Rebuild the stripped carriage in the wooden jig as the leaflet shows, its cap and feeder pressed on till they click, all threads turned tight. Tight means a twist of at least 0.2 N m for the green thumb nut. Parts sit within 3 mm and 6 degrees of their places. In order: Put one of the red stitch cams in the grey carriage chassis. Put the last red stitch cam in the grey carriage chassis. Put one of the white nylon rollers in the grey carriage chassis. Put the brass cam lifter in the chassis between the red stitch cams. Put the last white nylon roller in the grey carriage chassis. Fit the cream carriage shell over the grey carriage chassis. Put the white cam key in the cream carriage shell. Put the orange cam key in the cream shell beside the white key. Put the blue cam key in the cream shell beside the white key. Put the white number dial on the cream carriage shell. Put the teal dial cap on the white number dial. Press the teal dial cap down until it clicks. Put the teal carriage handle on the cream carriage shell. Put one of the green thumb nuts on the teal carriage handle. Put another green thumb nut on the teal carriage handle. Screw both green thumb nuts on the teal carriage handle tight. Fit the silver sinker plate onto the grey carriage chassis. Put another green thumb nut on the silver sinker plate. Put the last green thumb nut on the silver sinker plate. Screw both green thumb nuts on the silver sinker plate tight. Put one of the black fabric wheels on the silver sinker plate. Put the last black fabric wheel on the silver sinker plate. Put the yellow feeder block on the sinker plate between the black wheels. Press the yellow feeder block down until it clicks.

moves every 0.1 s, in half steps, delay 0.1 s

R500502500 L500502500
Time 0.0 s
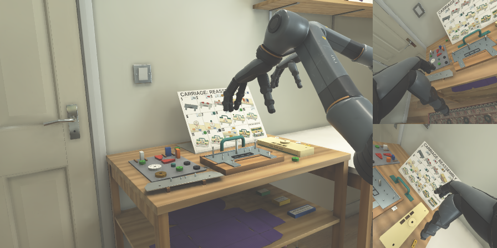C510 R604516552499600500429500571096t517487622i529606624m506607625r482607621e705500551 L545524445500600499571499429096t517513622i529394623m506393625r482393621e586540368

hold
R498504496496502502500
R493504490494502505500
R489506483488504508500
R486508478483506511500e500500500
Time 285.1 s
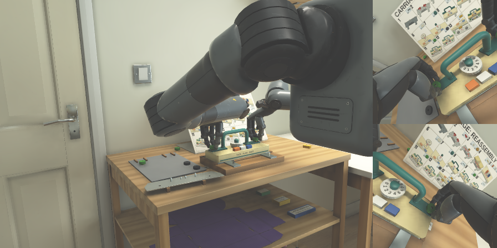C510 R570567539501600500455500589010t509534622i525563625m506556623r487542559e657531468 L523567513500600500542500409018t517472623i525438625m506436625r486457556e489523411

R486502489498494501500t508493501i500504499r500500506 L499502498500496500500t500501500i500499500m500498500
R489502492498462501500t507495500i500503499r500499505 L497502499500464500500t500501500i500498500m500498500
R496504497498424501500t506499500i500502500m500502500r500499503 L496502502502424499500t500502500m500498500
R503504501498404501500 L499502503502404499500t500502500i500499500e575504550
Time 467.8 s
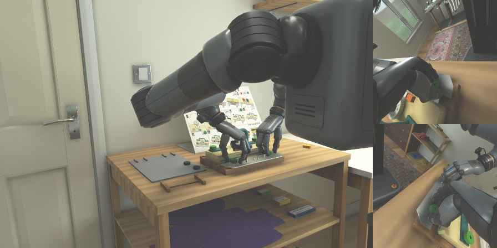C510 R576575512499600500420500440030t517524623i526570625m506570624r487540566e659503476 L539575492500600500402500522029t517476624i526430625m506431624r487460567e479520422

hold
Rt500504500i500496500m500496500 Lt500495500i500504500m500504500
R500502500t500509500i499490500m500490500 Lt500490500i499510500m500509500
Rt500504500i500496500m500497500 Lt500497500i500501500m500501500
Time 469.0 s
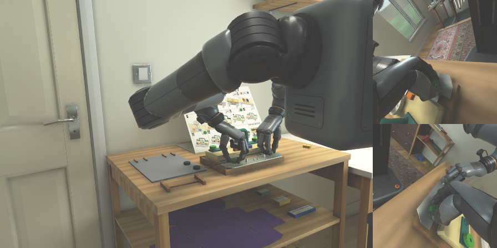C510 R577575512501600500418501443016t516530623i525561623m506565624r487540561e660503476 L539575492500600500403500526016t519469623i525437624m506437623r487460561e479520423

R498500501500530500500 L504500498500532500500
R498500501500530500500t506528489r500501498e524480495 L504500498500532500500e516486528
R498500501501532502500 L504500500500532500500i499511497r500499499
R498500501501532502500 L504500500498532501500
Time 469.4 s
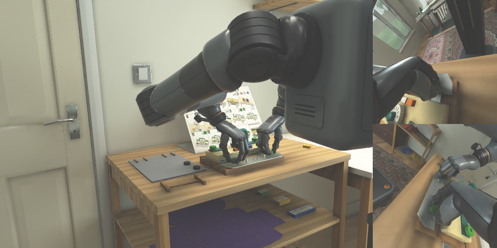C510 R577575512501600500407500462016t513530622i525560623m506565624r487541558e665501474 L539575492500600500411500546015t520469623i525438624m506437624r487460558e483519428

R498500501500532500500t509528489r500501499 L504500498498534501500
R498500501500532500500 L504500498500534500500t496473489i499511496r500499499
R499500503500532500500 L504500498500532500500
R499500503502532499500t511528489r500501500 L504500498500532500500
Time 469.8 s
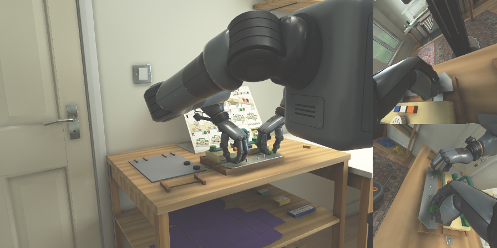C510 R577575512500600500401500485016t512530622i525560623m506565624r487542557e670499472 L539575492500600500424500565014t522468623i525438624m506437624r487459557e487518432

R499500503503532501500 L505500502500534500500
R498500501501526502500e510476497 L506500504500528500500t495475489i500506498m500514494r500499500
R498500501501516502500 L508500503500516500500
R500500504
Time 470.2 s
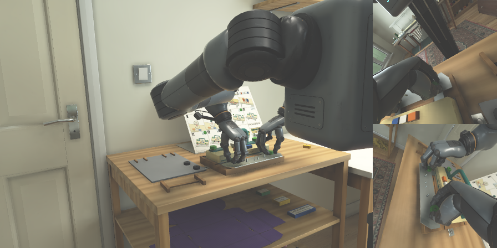C510 R576575512500600500400500506015t516531623i525559623m506565624r486543557e672495471 L538575491500600499440501580011t522466623i525442623m506436624r486458557e491517436

Ri499493497
R503500505500500500500 Lt493476489i500505498
hold
R500500504
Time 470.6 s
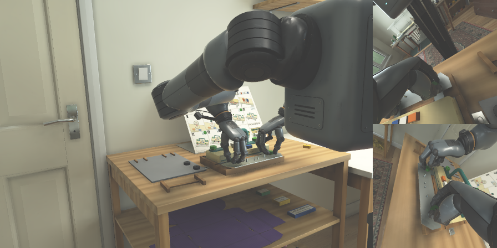C510 R576575512500600500400500508014t518531623i525559623m506565624r486543557e673495471 L538575491500600499441501581011t521466622i525442623m506436624r486457557e491517436

Rt502517495i500495499m500490497 Lt496486495i500503499m500509496
Rt500503500i500499500m500498500 Lt499498499i500501500m500502499
Rt500499500i500501500m500501500 Lt500501500i500499500m500499500
Ri500502500m500501500 Lt499501500i500498500m500498500
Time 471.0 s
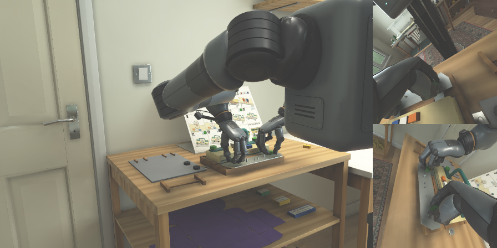C510 R576575512500600500400500508017t518529623i525559623m506565625r486543557e673495471 L538575491500600499441501581013t523468623i525441623m506435624r486457557e491517436

Rt501499499i500502499m500502499 Lt499500500i500498500m500498500
Rt500499500i500502500m500503500 Lt498501499i500498500m500497500
Rt500497500i500503500m500503500 Lt496505500i501494501m500497501r500501503
Ri500503500m500501500 Lt494506500i501491501r500501505
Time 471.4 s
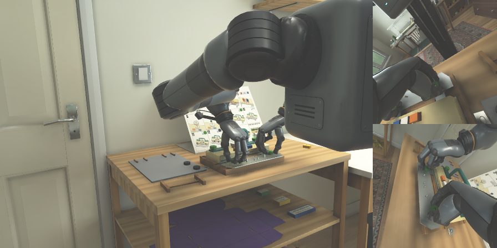C510 R576575512500600500400500509022t518527623i525563623m506568624r486543557e673495471 L539575492500600499442501581020t523472623i525438623m506432624r486457557e491517437

Lt493505500i501493501m500499500r500501505
Li500497501r500501505
R500502500500488500500 Lt498501501r500501505
R498502501500460500500i500499500e485526505 L497502499t501499500r500501504
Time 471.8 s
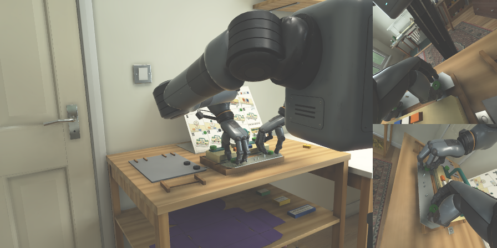C510 R577575512500600500400500508025t518525623i525565623m506569624r486543557e673495471 L540575492500600499442501582030t516477623i526430624m506431624r487459563e492517437

R498504501499436498500 Lt501499500
R500504500497420499500r500500501 Lt501499500
R500502500498410501500t499499500i500502501r500499505 L501502502
R500500500498428501500
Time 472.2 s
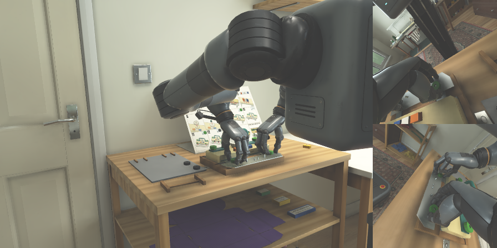C510 R577575513500600500409500459025t518525623i525565623m506569624r486543557e666501473 L539575492500600499442501582029t517476623i526431625m506431624r487460566e491517437

R499500498500464500500i500503501r500499504
R500500500r500499503
Rt499499500r500498505
Ri500495500m500494500r500499504
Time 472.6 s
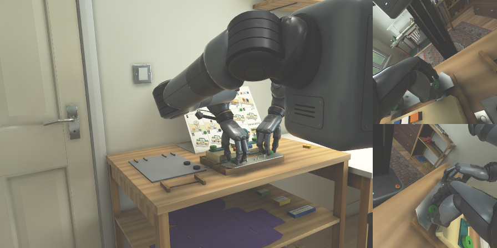C510 R576575513500600500422500438028t517524623i525568624m506569624r487541563e659504476 L539575492500600499442501582029t517476623i526431625m506431624r487460566e492517437

Ri499493500m500492500
Rt500508499i500498500m500497499r500501500
Rt500502500i500499500m500499500r500500501
Rt500500501i500498500
